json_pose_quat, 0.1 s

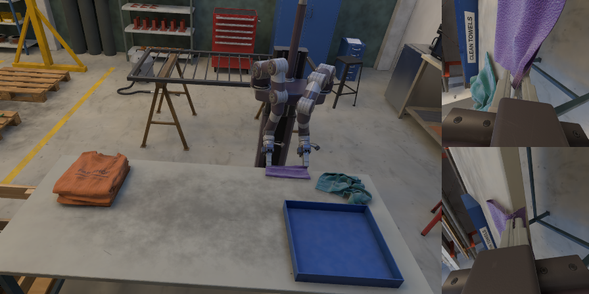R 396 -117 828, 86 0 -51, -51 1 -86, 2. L 391 106 838, 87 -1 -50, -50 1 -87, 18. Base. Camera 1800 -409 1952, -81 0 -58, -4 100 5
{"right": {"position": [0.396, -0.117, 0.828], "rotation": [0.350, -0.612, 0.616, -0.351], "gripper": 0.002}, "left": {"position": [0.391, 0.106, 0.838], "rotation": [0.354, -0.607, 0.616, -0.355], "gripper": 0.018}, "base": [0.000, 0.000, 0.000]}

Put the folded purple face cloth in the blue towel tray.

{"right": {"position": [0.398, -0.117, 0.828], "rotation": [0.353, -0.611, 0.615, -0.352], "gripper": 0.000}, "left": {"position": [0.387, 0.106, 0.834], "gripper": 0.012}}
